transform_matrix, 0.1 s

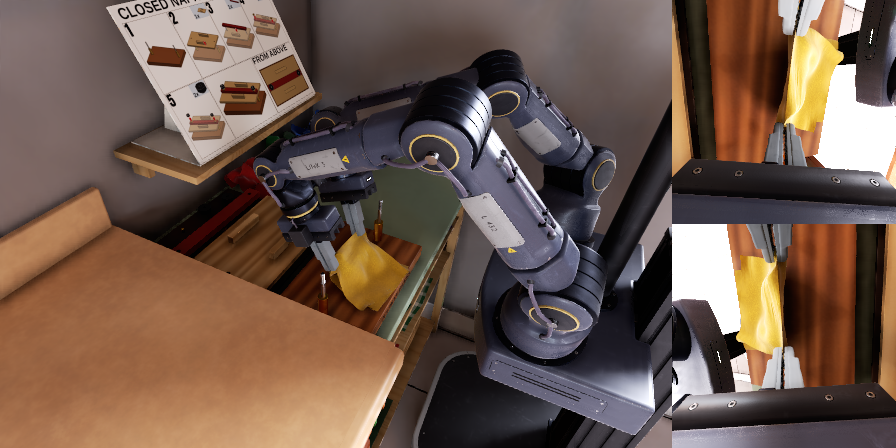R 445 113 96, -38 17 -91, 92 -2 -39, 2. L 449 232 94, -39 -8 -92, -92 2 39, 2. Base. Camera 161 797 680, 35 -71 -61, -89 -45 1
right matrix: 0.087 0.920 -0.383 0.445 0.986 -0.024 0.167 0.113 0.145 -0.392 -0.909 0.096; gripper: 0.002
left matrix: 0.010 -0.919 -0.393 0.449 -0.997 0.023 -0.079 0.232 0.082 0.393 -0.916 0.094; gripper: 0.002
base: 0.000 0.000 0.000

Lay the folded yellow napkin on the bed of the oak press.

right matrix: 0.092 0.905 -0.416 0.460 0.986 -0.025 0.165 0.112 0.139 -0.426 -0.894 0.087; gripper: 0.001
left matrix: 0.013 -0.904 -0.427 0.463 -0.996 0.024 -0.082 0.232 0.084 0.427 -0.901 0.086
